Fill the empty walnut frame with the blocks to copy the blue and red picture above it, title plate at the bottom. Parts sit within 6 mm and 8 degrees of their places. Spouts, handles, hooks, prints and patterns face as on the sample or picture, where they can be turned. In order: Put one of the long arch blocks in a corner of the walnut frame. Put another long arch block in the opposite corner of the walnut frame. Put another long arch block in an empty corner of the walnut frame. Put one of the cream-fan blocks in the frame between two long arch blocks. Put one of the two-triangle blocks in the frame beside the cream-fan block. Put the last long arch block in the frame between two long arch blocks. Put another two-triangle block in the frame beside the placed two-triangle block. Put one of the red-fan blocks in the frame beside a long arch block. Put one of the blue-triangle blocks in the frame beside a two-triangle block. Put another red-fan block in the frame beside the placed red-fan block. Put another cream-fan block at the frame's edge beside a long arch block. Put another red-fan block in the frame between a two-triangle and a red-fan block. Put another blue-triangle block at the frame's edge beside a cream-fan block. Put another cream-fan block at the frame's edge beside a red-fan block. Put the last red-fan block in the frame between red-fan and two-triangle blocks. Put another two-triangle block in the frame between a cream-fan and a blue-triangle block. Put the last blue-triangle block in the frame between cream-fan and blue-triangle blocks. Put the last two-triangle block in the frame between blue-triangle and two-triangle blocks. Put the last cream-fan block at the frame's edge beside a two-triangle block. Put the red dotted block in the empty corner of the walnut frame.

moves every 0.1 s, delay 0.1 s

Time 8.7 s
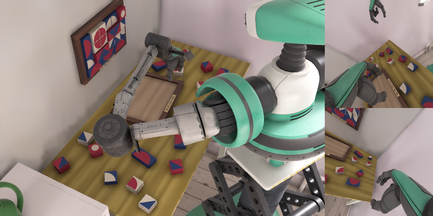C546 R590700553501600499425501566051t515515624i524581625m506581625r490540565l479539559e687666508 L507710490499600500448499415051t515485624i523419625m506419625r490459566l479461559e464682398

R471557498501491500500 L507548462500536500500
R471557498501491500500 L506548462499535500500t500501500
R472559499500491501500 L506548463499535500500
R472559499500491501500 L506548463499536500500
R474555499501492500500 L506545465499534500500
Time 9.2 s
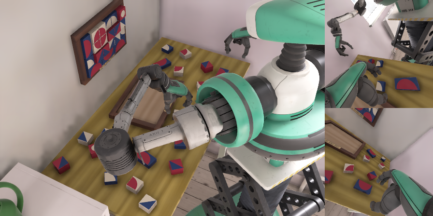C546 R574731552500600499415501552056t515512624i524582626m506583625r490540566l479539559e676691514 L511735470499600500407499464056t515488624i524418626m506417625r490459566l479461560e466683385

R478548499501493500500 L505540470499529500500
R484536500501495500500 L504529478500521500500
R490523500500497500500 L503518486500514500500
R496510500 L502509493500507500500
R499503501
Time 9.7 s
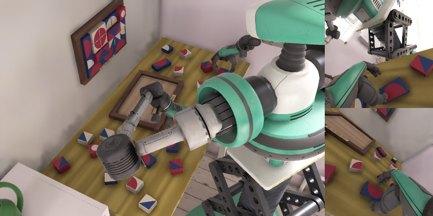C546 R565751551501600499410501543056t515512624i524582626m506583625r490540566l479539559e667704514 L513751458500600500400500505056t515488624i524418626m506417625r490459566l479461560e468688384

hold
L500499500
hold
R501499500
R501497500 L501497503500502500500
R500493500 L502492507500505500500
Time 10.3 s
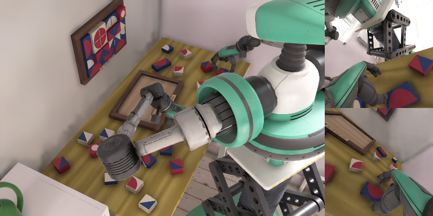C546 R565751551501600499410501543056t515512624i524582626m506583625r490540566l479539559e666705514 L513752458500600500400500506056t515488624i524418626m506417625r490459566l479461560e468688384

R500487500 L505486514500509500500
R500480500 L509482523499515500500
R500480500 L511482529499518500500e501521548
R501485501 L511483530500519501500
R500491500 L509486526500517501500
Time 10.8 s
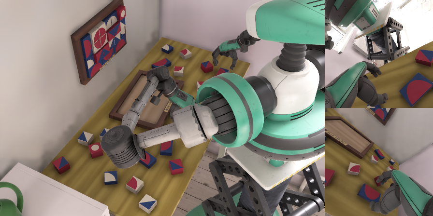C546 R565743551501600499410501544056t515512624i524582626m506583625r490540566l479539559e667703515 L517744468500600500404500529056t515488624i524418626m506417625r490459566l479461560e468696399

R500496499 L507491518500512500500
L505495510500507500500
hold
hold
hold
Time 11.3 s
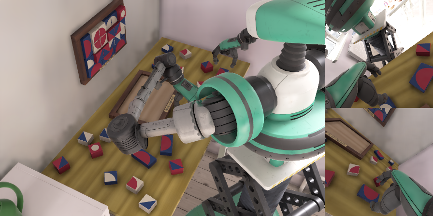C546 R565742551501600499410501543056t515512624i524582626m506583625r490540566l479539559e667702515 L520740475499600500410499544056t515488624i524418626m506417625r490459566l479461560e470700414

B501500504
B502500516
B504501533
B506502548
B508502559
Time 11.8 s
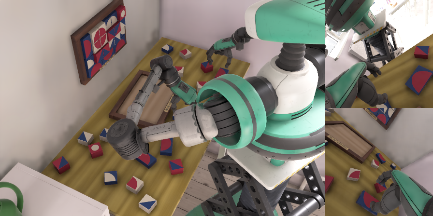C546 R556742550501600499407501537056t515512624i524582626m506583625r490540566l479539559e662702520 L516740471499600500407499538056t515488624i524418626m506417625r490459566l479461560e470700409

B508502566
B508502568
B508502563
B507501554
B505501541
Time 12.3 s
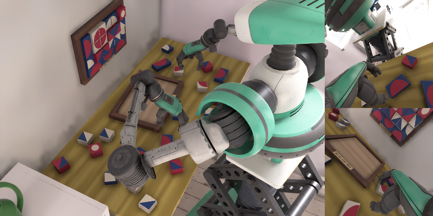C546 R522742542501600499401501513056t515512624i524582626m506583625r490540566l479539559e629702540 L503740455499600500401500513056t515488624i524418626m506417625r490459566l479461560e475700381

B503501525
R501499500500500501500
hold
hold
hold
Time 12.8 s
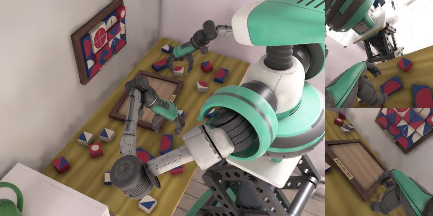C546 R516742539500600499400501508056t515512624i524582626m506583625r490540566l479539559e624702542 L501740452499600500400499509056t515488624i524418626m506417625r490459566l479461560e477700376

hold
L500504500
L500510499
L500518499500499500500
L500523498
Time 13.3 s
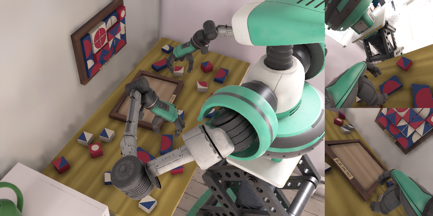C546 R516742539500600499400501509056t515512624i524582626m506583625r490540566l479539559e624702542 L501745452499600500400500508056t515488624i524418626m506417625r490459566l479461560e477701376

L500520498
L500513499
L500507500
hold
hold
